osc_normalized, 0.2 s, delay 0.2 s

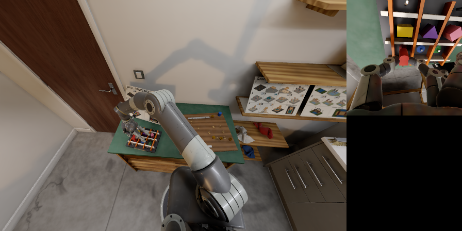R 417 524 946, -18 -5 -98, -13 -99 7, 20, tips 0 -23 175, 30 126 155, 0 20 177, -30 114 166. Base. Camera 14 164 1791, 60 6 -79, 9 -100 0

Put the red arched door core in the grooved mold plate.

[0.004, 0.004, -0.041, 0.000, 0.000, 0.000, 0.93, 0.000, 0.000, 0.000, 0.000, 0.000, 0.000, 0.000, 0.000, 0.000, 0.000, 0.000, 0.000, 0.000, 0.000, 0.000]
